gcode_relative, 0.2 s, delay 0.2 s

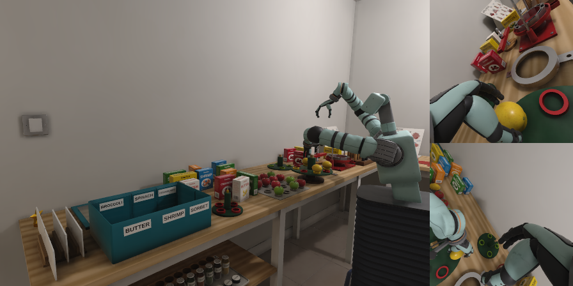R 453 -199 413, 0 0 -100, 100 0 0, 55, tips 13 5 104, 18 73 105, 3 73 105. L 534 -164 117, 0 0 -100, -47 88 0, 61, tips 13 -3 104, 18 -76 105, 3 -76 105. Base. Camera 103 1594 479, 56 -82 -15, -83 -56 1

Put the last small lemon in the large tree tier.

T1 G91 G1 X0.0 Y0.0 Z0.0 A0.0 B0.0 C0.0 S56.2
T2 G91 G1 X18.6 Y37.3 Z12.1 A0.0 B0.0 C6.2 S62.5
